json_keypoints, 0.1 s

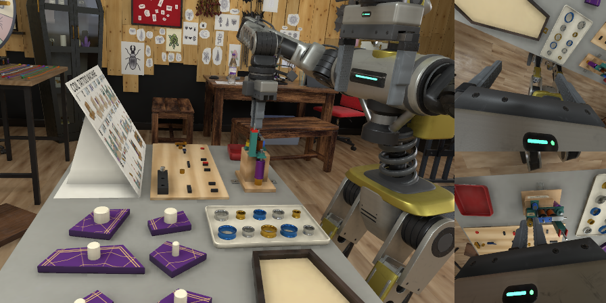R 298 -181 160, 0 0 -100, 0 100 0, 13. L 328 252 319, 0 0 -100, 0 -100 0, 110. Base. Camera 728 706 383, -35 -89 -30, -94 35 7
{"right": {"points": [297.5, -181.4, 279.9, 297.6, -197.5, 159.8, 297.5, -164.9, 159.9]}, "left": {"points": [328.1, 251.7, 439.2, 328.2, 186.7, 319.2, 328.1, 316.7, 319.3]}, "base": [0.0, 0.0, 0.000]}

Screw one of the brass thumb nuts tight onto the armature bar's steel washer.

{"right": {"points": [297.4, -181.4, 279.0, 293.1, -190.2, 158.9, 302.0, -172.2, 159.0]}, "left": {"points": [328.2, 251.5, 439.2, 328.3, 186.6, 319.2, 328.3, 316.6, 319.2]}, "base": [-0.1, 0.0, 0.000]}
